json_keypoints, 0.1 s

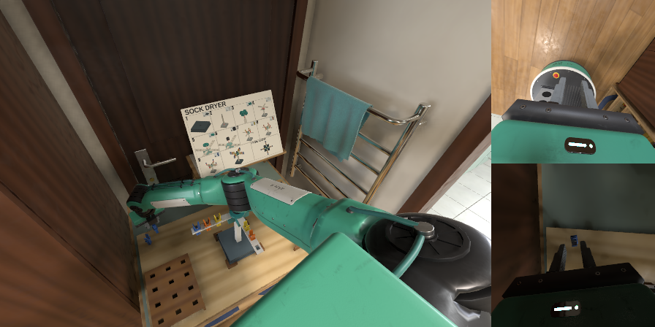R 741 -51 897, 24 2 -97, 6 -100 -1, 28. L 5 402 704, 0 0 -100, 100 3 0, 30. Base. Head -38 42. Camera 120 -50 1658, 59 -46 -66, -61 -79 0
{"right": {"points": [712.0, -53.6, 1013.8, 739.3, -26.6, 897.5, 742.2, -74.9, 897.0]}, "left": {"points": [5.0, 402.5, 823.8, 29.7, 402.9, 703.7, -20.2, 401.5, 703.8]}, "base": [0.0, 0.0, 0.000], "head": [-0.656, 0.725]}

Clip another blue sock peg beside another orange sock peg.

{"right": {"points": [713.1, -53.9, 1011.6, 740.4, -26.8, 895.4, 743.3, -75.1, 894.9]}, "left": {"points": [5.1, 402.5, 823.7, 29.8, 402.9, 703.6, -20.2, 401.5, 703.7]}, "base": [0.2, -0.1, 0.000], "head": [-0.655, 0.726]}
